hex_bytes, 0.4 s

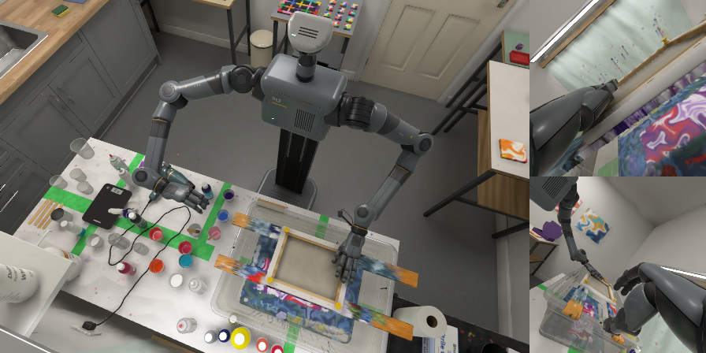R -238 999 398, 57 77 -26, 70 -63 -33, 55, tips 17 11 124, 27 82 125, 6 83 125, -16 82 121. L 329 1170 214, -18 88 -44, 32 47 82, 28, tips 58 -103 74, 33 -143 97, 6 -153 101, -22 -144 97. Base. Camera 1365, 1 89 46, 100 -1 0

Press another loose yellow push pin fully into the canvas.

8008008008008008006E2800800800800800800800800800800800800805808811800800800B39800800800800800800800800800800800800800800800
